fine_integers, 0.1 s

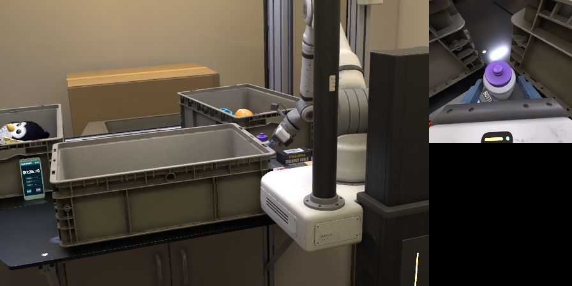R 607 14 76, 38 61 -70, 85 -52 1, 78. Base. Camera -1005 674 626, 92 -27 -28, -30 -95 -5
60740,1389,7645,-22566,-12732,-9568,7786,0,0,0

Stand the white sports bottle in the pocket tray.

59767,-128,10219,-22560,-12741,-9571,7786,-5,1,0
